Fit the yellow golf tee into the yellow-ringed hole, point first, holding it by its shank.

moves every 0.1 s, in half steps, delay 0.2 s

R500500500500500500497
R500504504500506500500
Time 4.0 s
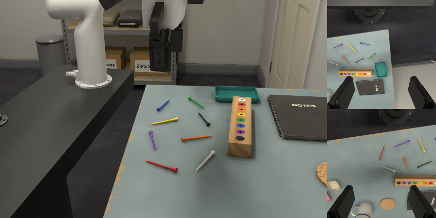C527 R499545385500600500521500598089e398475349 L498521475500600500521500598089e435479557

R501510510500514498488
R500522522498530496500
R499534532497548494489
R500544542497562494500
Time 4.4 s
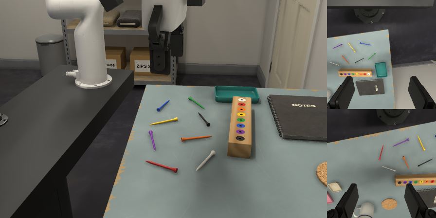C527 R499547387501600499531500595077e398475350 L498521475500600500521500598089e435479557

R502548546497568492488
R502546550495570492500
R500546550494570495488
R501542552494570495500
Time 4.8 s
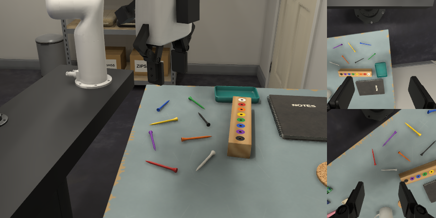C527 R499556396504600495570500571057e400474356 L498521475500600500521500598089e435479557

R501542552492572495488
R500540550492572495500
R498540550492572497488
R498538550494572499500
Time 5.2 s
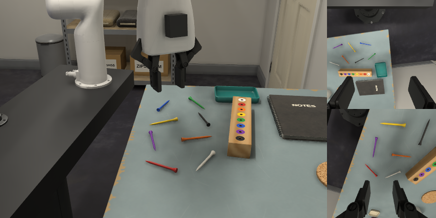C527 R499564405504599488594501534038e405473363 L498521475500600500521500598089e435479557

R500536548494570499496
R500538546492570501500
R498536544492570503500
R498536542492572503500
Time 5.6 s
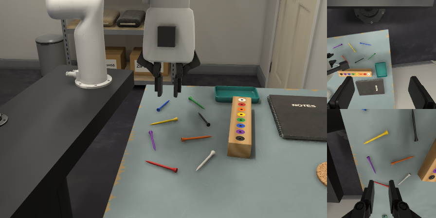C527 R499572415497598483599500484026e413474374 L498521475500600500521500598089e435479557

R499534538492572503500
R499534536494572505500e533524551
R499536532495570506500
R500532526497566506500
